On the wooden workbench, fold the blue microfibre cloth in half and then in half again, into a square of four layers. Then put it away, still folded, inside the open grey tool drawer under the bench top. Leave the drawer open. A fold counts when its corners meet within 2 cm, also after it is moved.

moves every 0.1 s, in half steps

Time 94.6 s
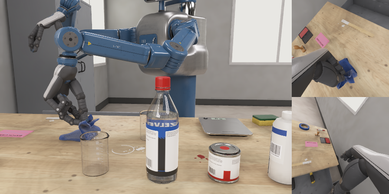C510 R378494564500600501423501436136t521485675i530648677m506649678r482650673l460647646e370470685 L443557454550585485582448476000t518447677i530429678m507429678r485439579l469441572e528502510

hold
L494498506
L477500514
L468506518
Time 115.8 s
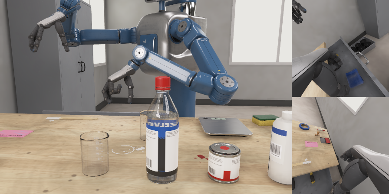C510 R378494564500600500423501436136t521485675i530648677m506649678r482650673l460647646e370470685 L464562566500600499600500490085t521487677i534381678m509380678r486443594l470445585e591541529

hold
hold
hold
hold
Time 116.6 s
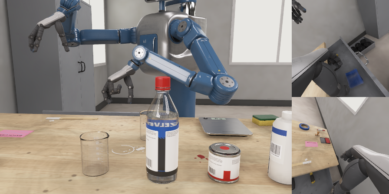C510 R378494564500600500423501436136t521485675i530648677m506649678r482650673l460647646e370470685 L464562566500600499600500490085t521487677i534381678m509380678r486443594l470445585e591541529

done
